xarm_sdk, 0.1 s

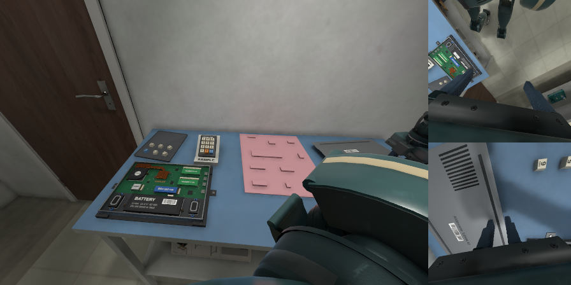R -7 -799 54, 8 -6 -100, -82 57 -10, 24. L 316 157 399, 0 0 -100, 0 100 0, 110. Base. Head -40 36. Camera 97 -56 448, 62 -52 -58, -64 -77 0
right.set_servo_cartesian([-6.6, -799.4, 54.0, -174.5, -0.2, -124.9])
right.set_gripper_position(185)
left.set_servo_cartesian([316.0, 157.3, 399.0, -180.0, 0.0, -180.0])
left.set_gripper_position(850)
base.move(0.0, 0.0, 0.0)
head.move(-39.9, 35.5)

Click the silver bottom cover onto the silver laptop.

right.set_servo_cartesian([-5.5, -800.4, 50.8, -174.1, -0.2, -124.8])
right.set_gripper_position(230)
left.set_servo_cartesian([316.0, 157.2, 399.2, -180.0, 0.0, -180.0])
